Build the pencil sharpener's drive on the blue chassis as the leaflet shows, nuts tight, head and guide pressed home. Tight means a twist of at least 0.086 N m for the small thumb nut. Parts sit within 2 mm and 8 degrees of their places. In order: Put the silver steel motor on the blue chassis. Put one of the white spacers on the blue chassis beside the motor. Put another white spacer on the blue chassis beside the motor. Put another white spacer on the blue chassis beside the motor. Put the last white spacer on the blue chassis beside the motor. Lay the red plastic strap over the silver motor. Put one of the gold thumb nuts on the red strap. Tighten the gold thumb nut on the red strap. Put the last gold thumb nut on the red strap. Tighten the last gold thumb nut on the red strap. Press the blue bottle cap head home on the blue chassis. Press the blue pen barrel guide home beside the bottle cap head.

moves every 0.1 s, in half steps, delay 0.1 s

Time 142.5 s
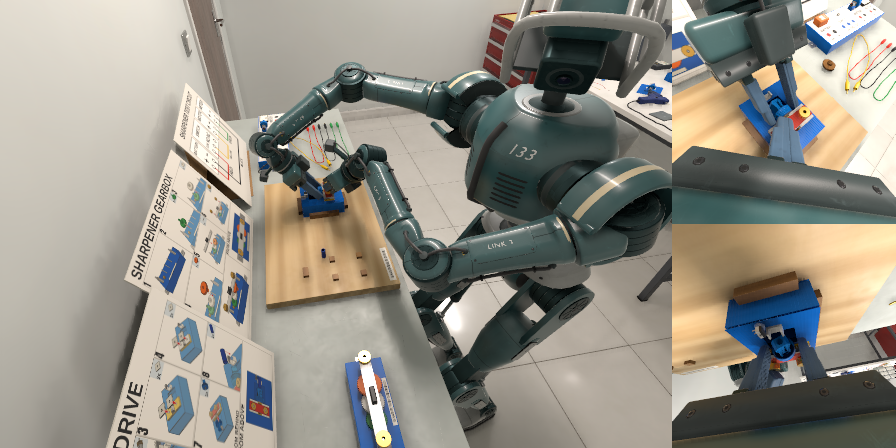C541 R480658465561579508487500599039e505594501 L485651459447571546568503574000e537629364

L527456426494502490500
L534462403492502489500e497482419
R500498500 L537470398491502491500e503482412
R498480499 L537474396491502491500
R496460494499500502500 L538476394490504488500
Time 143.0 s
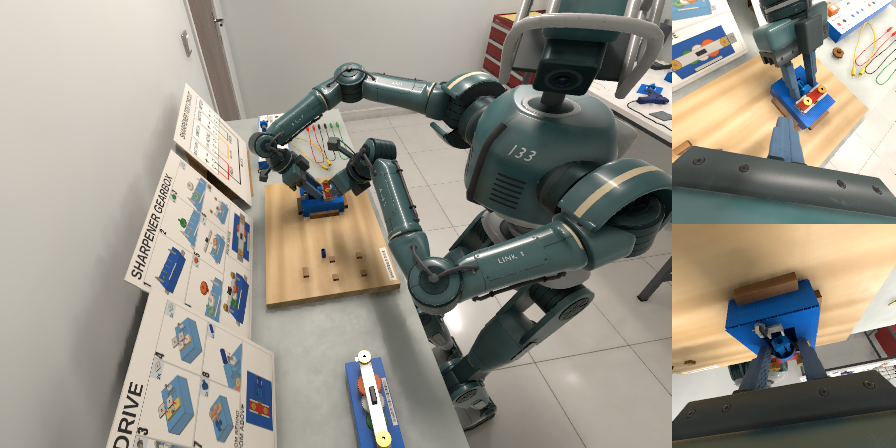C541 R480658465561579508487500599039e505594501 L492641438453577542569503573000e536624348

R502452474499504506500 L538478394490504488500
R508458451499510515500 L538480394490502488500
R510480434497518534500 L541482393490502488500
R510502425496524549486 L541482393490502488540
R511512423497528556500e519470525 L541482393490502488540
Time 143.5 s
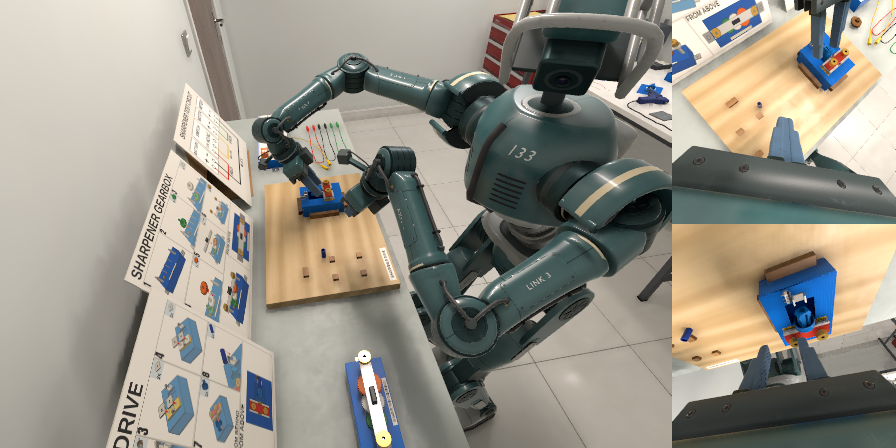C541 R481649454546589502496499600039e507588503 L502636410462585536571502571000e542622327

R510514425501530556500 L539482392490502488540
R509516427505530558500 L539484392489504490540
R509518427508530557500 L539484392489504490532
R508516428510530556500 L539482392490502488500e564480429
R509516431513532555500 L540482390490502488500
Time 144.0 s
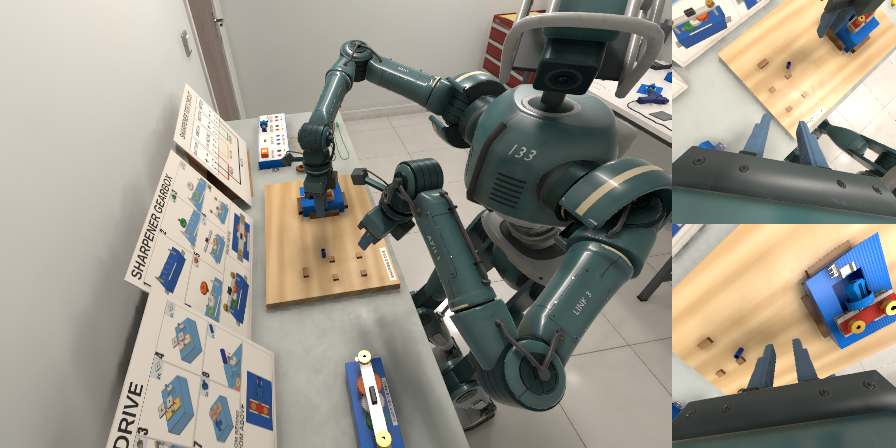C541 R483653434495600502523499597025e509580503 L512631382470591529572501569041e554618307

R510518434518532555500 L540482390489502490500
R509518436520530554500 L541482393489502490500
R510518438521528553500 L540482395489502490500e576468448
R510518443521528548500 L538482399490502488500e579460452
R509518453521524539500 L531484413491502491500
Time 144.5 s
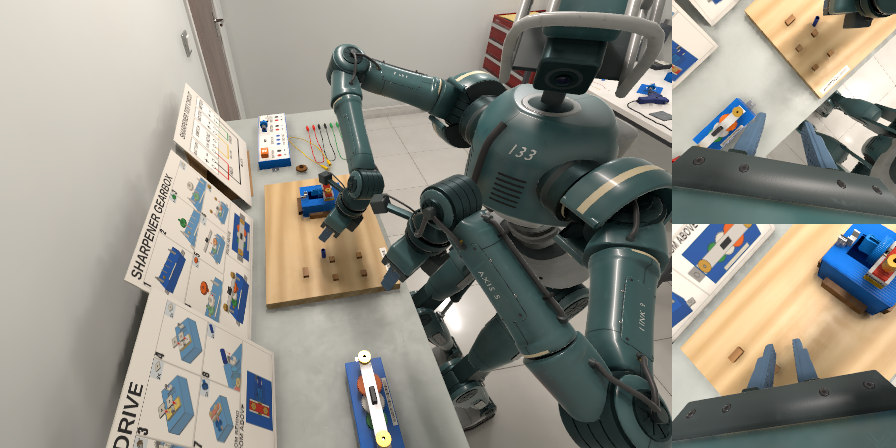C541 R486658416453584527549499587025e503573469 L523626353479595521573501568050e573612292

R505516462516518530500 L526486428493502492500
R503518475510510516500 L519490447
R502520483504504506500 L513492464497500496500e527486491
R500514491 L506496483496500498500e513484495
hold
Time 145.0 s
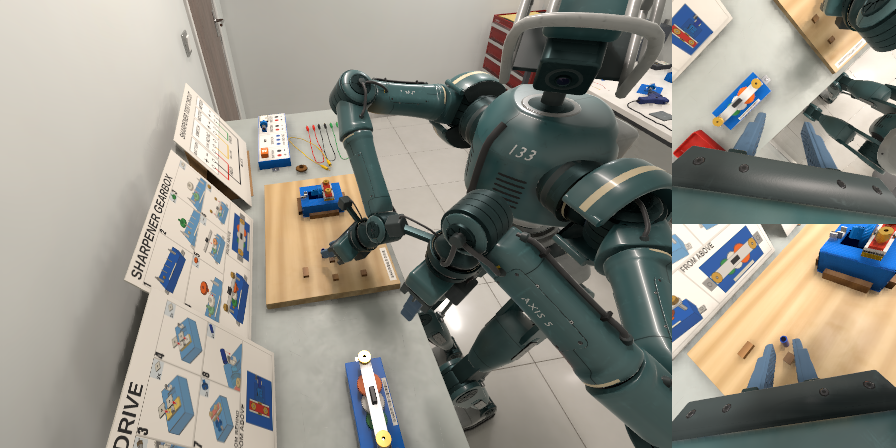C541 R487663409443570542559500581025e505579445 L528623338484597518574500567050e586607285

hold
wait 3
R500498500
hold
hold
hold
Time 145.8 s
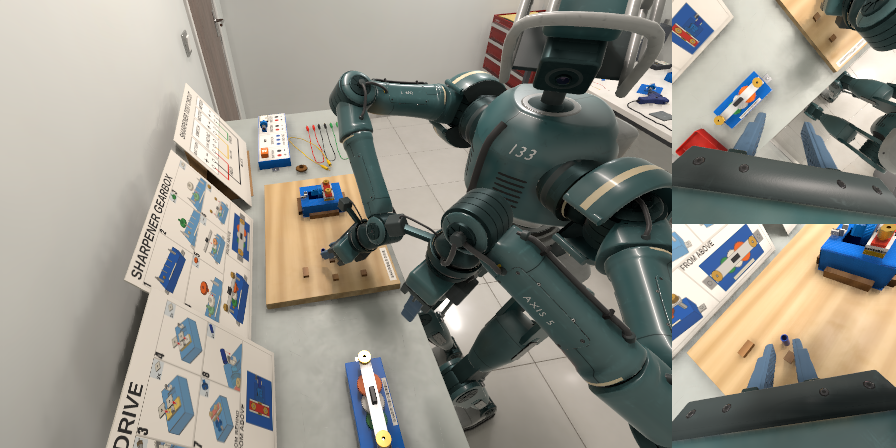C541 R487663408443571542559500581025e505580444 L528623338484597517574500567050e586605285

R498510504
R495518506
R491522509
R489520508
R493518505
R494514504
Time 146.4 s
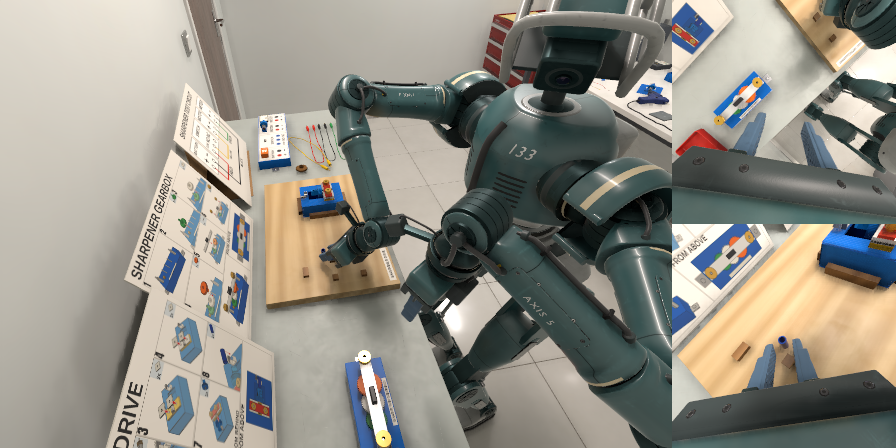C541 R485667410443571542559500581025e504582445 L528623338484597517574500567050e586605285

R496508503
hold
hold
R500500500500500500482
hold
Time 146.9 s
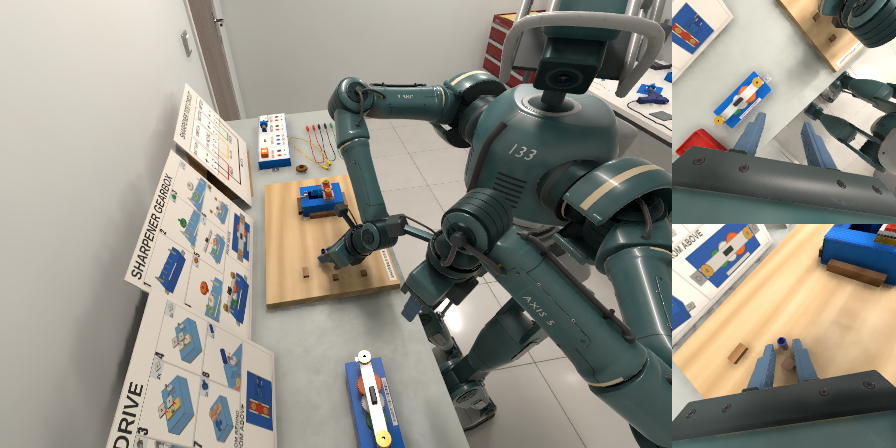C541 R484669411443571542559500581025e503583445 L528623338484597517574500567050e586605285

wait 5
R501500498500500500504
hold
hold
hold
hold
R497480505
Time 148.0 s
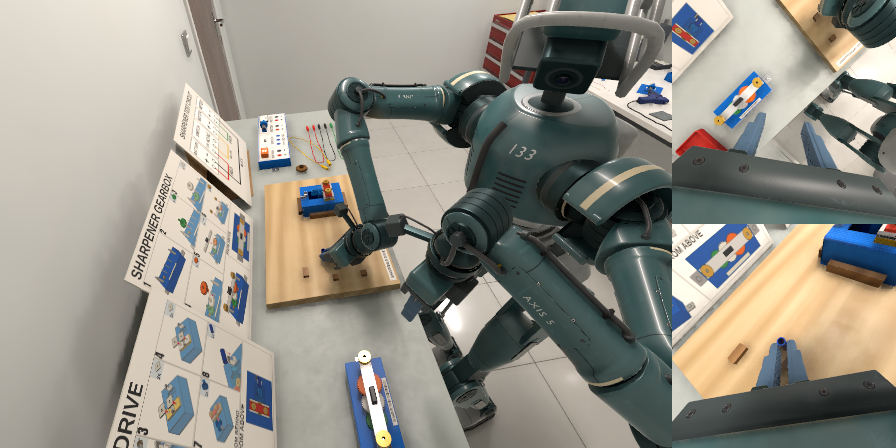C541 R484668411443570542559500581010e503583445 L528623338484597517574500567050e586605285

R494460513499498497500e502460528
R487454531493494488500
R481462548485486475500
R480472555476480462500
R481480553474474452500 L500500500
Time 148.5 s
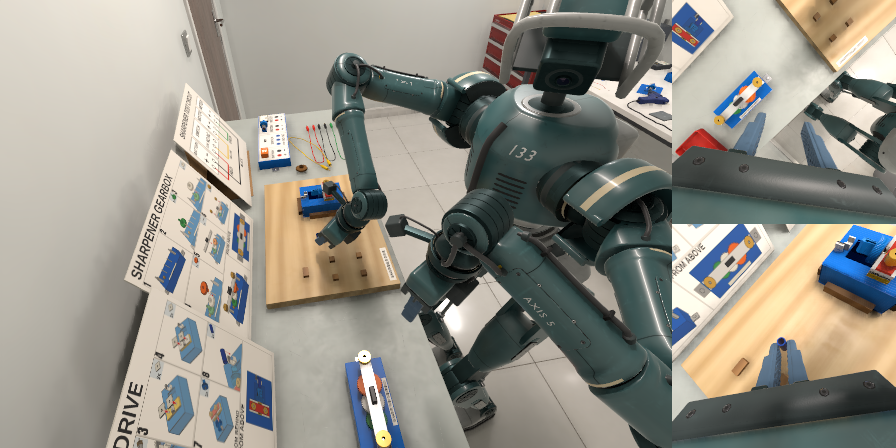C541 R481659418449580532553500585010e503575458 L528623338484597517574500567050e586606285

R483484554475472446500
R484486555478472445500
R485488557481472444500
R485488557483470443500
R486488560486470442500
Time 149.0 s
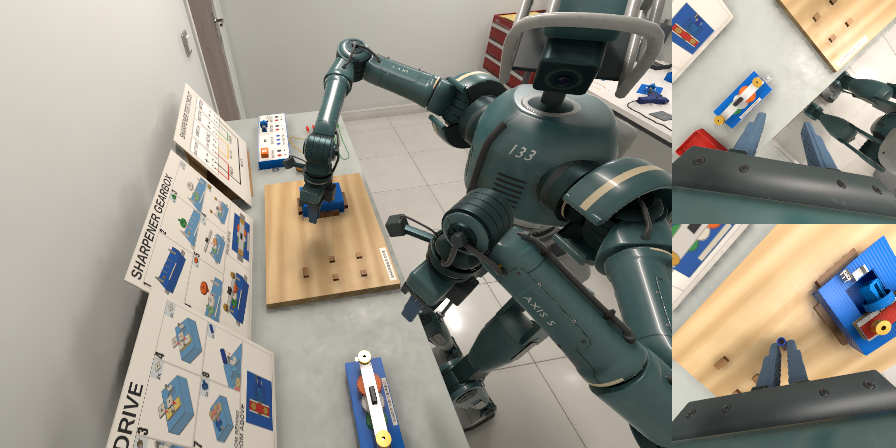C541 R477655433491600503529500596010e506577496 L528623338484597517574500567050e587606285

R487488563489470441500
R487488563491470440500
R487488563496470440500
R486492565499470442500
R487492563502472445500
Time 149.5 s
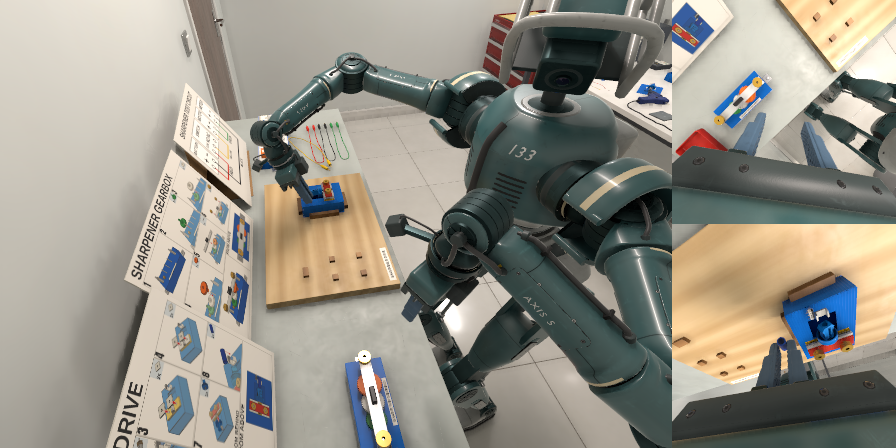C541 R474652450544590498503500600010e506587500 L528623338484597517574500567050e587606285

R490494548503478457500
R491498536503484470500e482518447
R494500530506488478500e490496448
R491504527503492488500e492492461
R489508522502496496500e496500480
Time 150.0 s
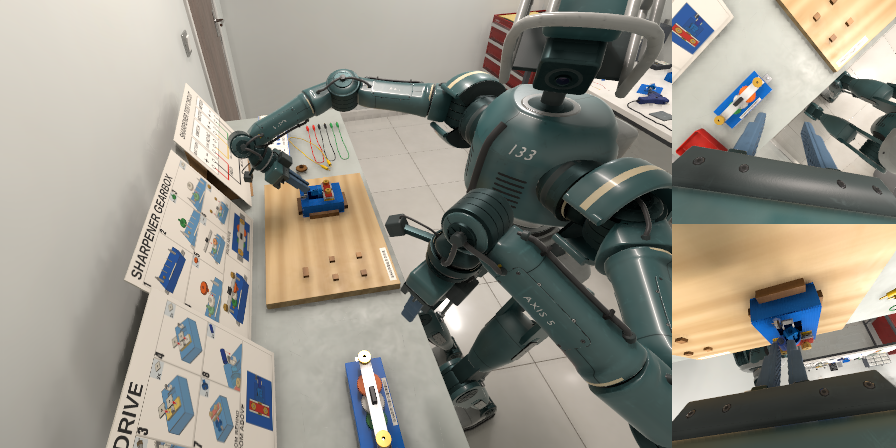C541 R472651461570571509487501599010e500593486 L528623338484597517574500567050e586606285

R493508514
hold
hold
hold
hold
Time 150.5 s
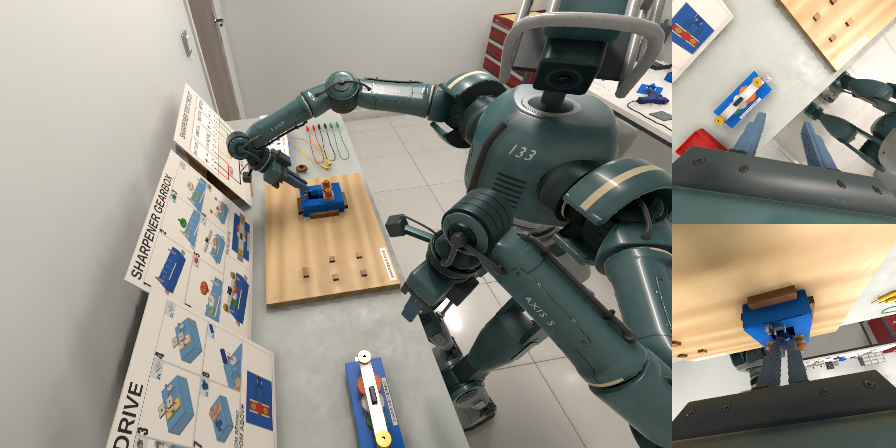C541 R471652464570571510486501599010e499593483 L528623338484597517574500567050e587606285

hold
R501504498
R501506498
R500508500
R500508500
R500508500
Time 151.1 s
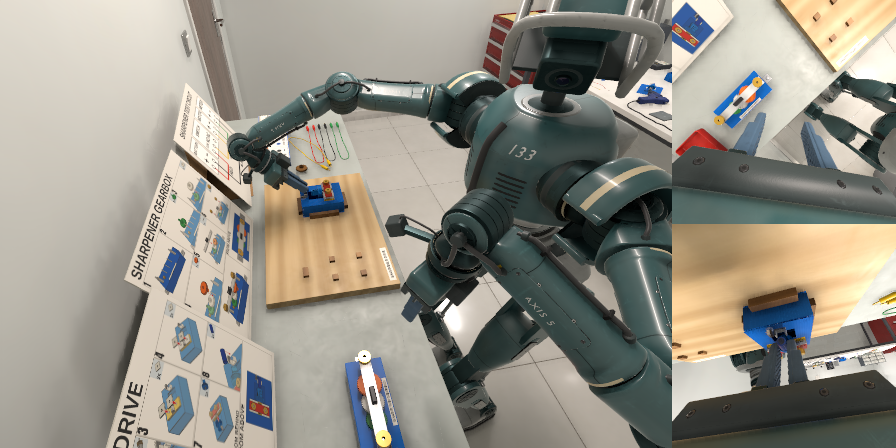C541 R471654463570571510486501599010e499593483 L528623338484597517574500567050e587606285

R500508500
R500508500
R500508500
R500506500
R500502500502500501510
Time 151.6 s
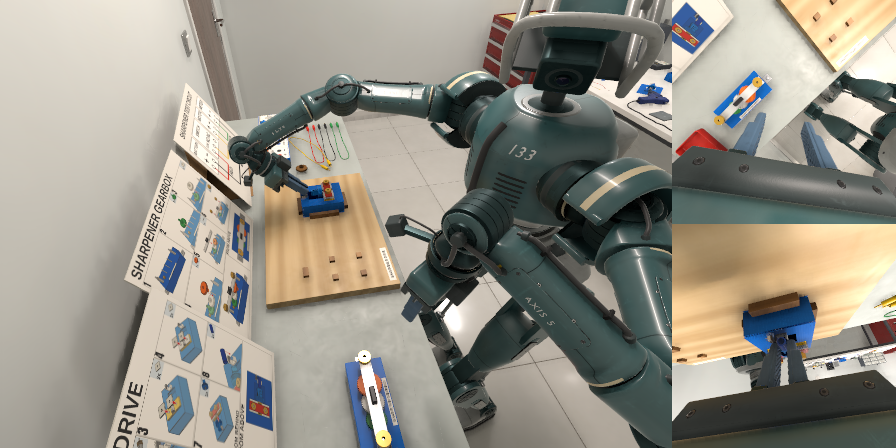C541 R471656463570571510486501599010e499595483 L528623338484597517574500567050e587606285

R500500500502500501505
R500500500
hold
R500500500
hold
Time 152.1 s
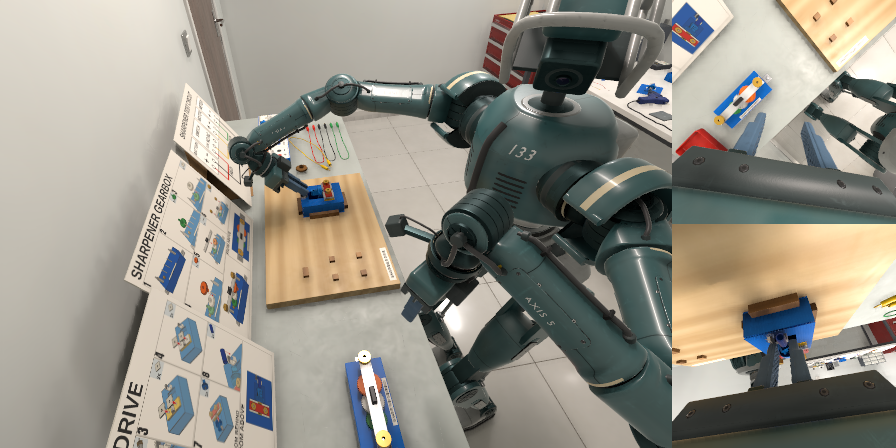C541 R471656463570571510486500599015e499595482 L528623338484597517574500567050e587606285

hold
hold
hold
hold
R504494502
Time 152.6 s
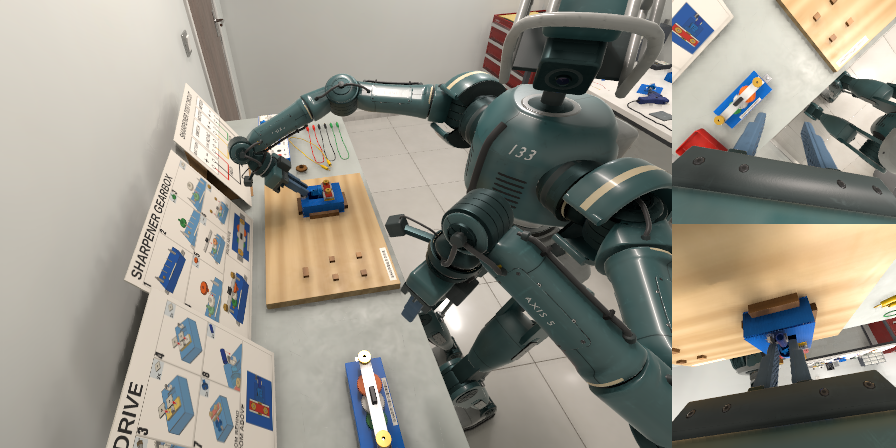C541 R471656463570571510486500599015e499595482 L528623338484597517574500567050e587606285

R507490504500500500491
R505490503
hold
hold
hold
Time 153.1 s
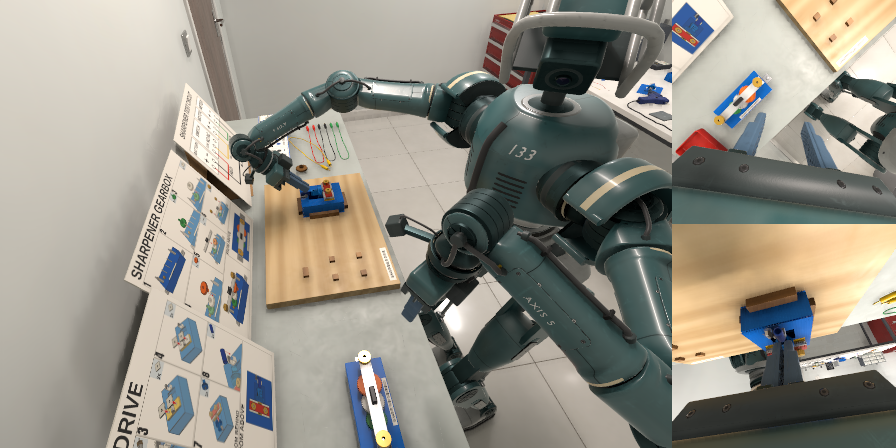C541 R472654464570571510486500599003e500593484 L528623338484597517574500567050e587606285

hold
R500502500
R500506500
R500510500
R500512500
R500514500
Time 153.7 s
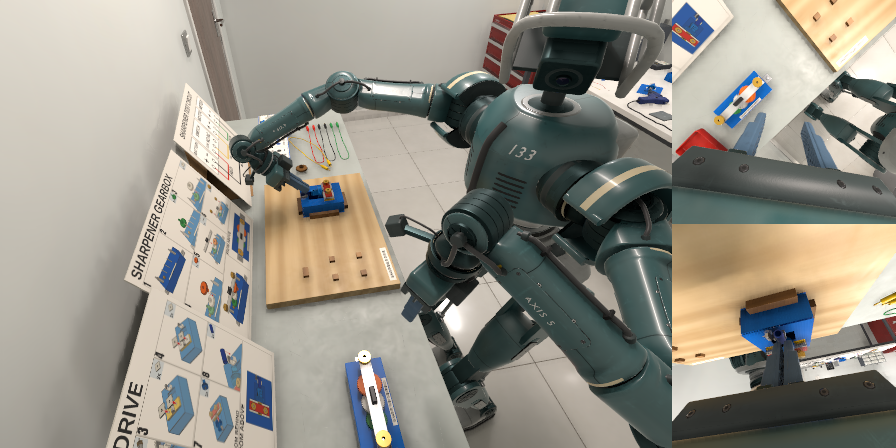C541 R472655464570571510486500599003e500593484 L528623338484597517574500567050e587606285

R500518500
R500522500
hold
hold
hold
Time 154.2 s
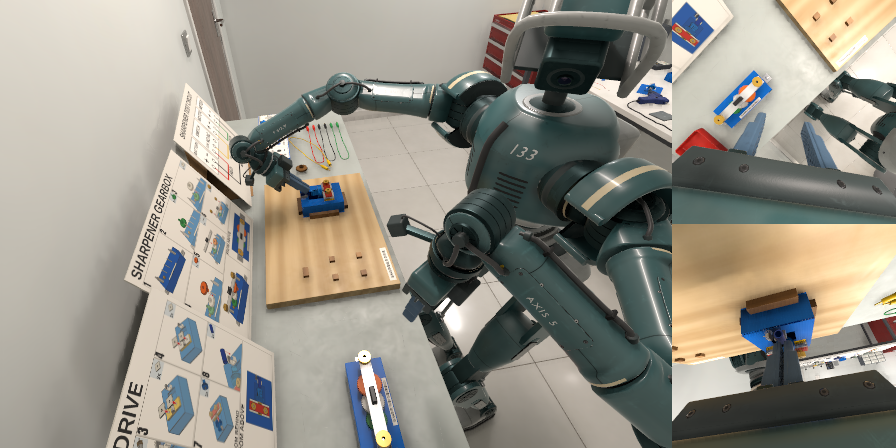C541 R472655464571570510486500599003e499594483 L529623338484597517574500567050e587606285

R500510500501500503512
R499502502
R499504502
R501506498
hold
hold
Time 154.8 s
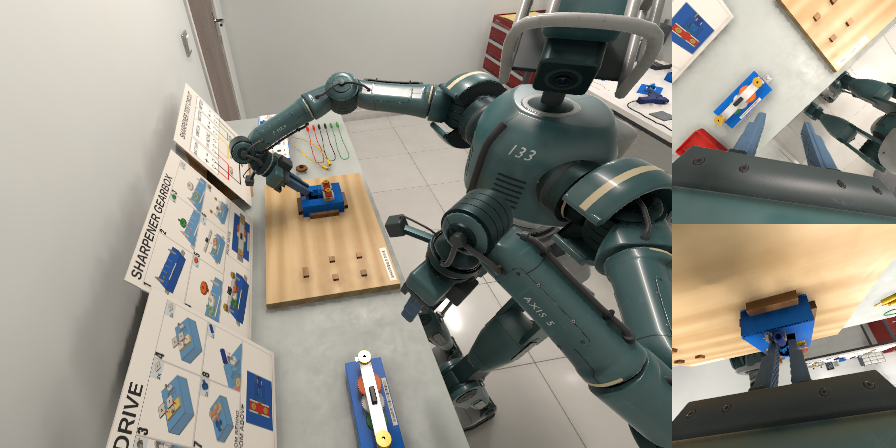C541 R472656464570571511486499599015e500594484 L528623338484597517574500567050e586606285

hold
R500500500500500500492
hold
hold
hold
R499500502
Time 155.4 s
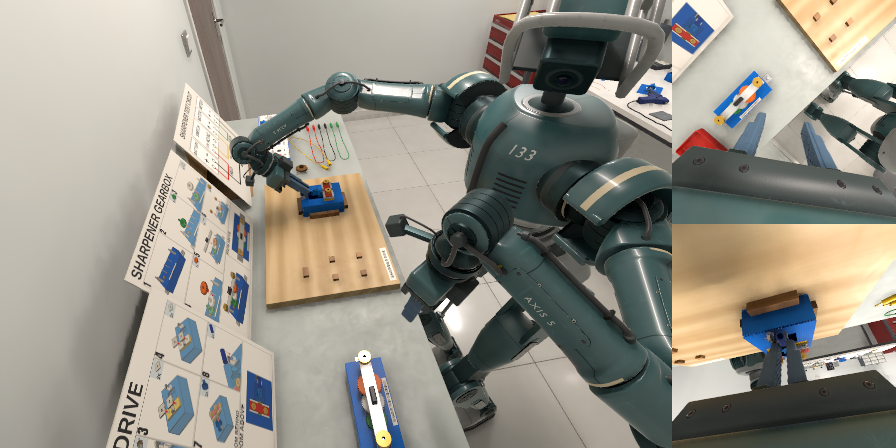C541 R472656464570571510486499599009e500594484 L528623338484597517574500567050e587606285

R499498502
R499496502
hold
hold
hold
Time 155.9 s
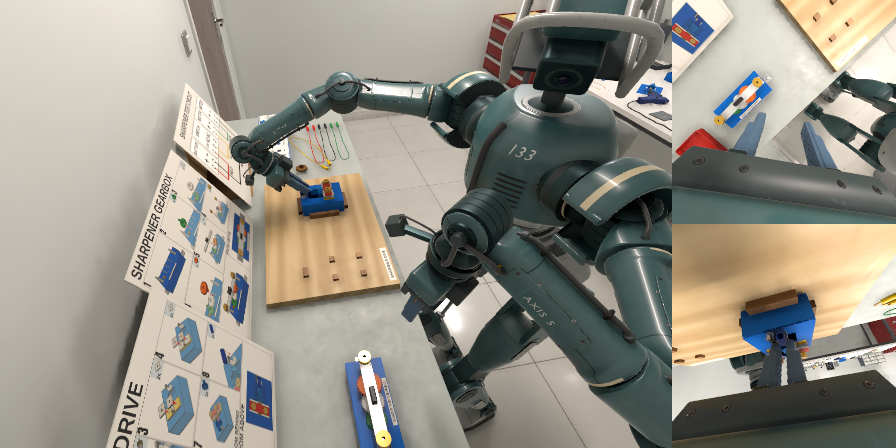C541 R472655464570571511486499599009e500594484 L528623338484597517574500567050e587606285

R500502500
R500504500500500500509
hold
R500504500
hold
R500496500
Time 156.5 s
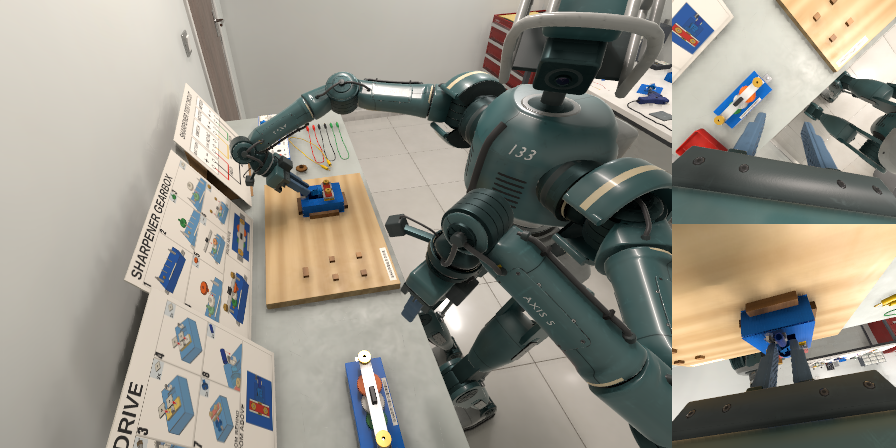C541 R472656464570571510486499599018e500594484 L528623338484597517574500567050e587606285

R498476499
R496452498499500502500e504468502
R486430497497500512500e509448509
R473418496496500522532
R467424495496500531500
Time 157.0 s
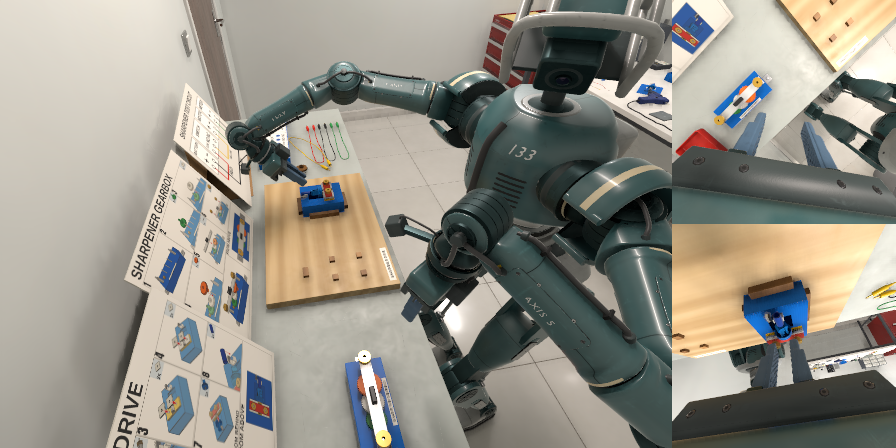C541 R470645463566575510486500599018e501588485 L528623338484597517574500567050e587606285

R468436493494500535500
R475452497495500529500
R483468498497500521500
R489484499
hold
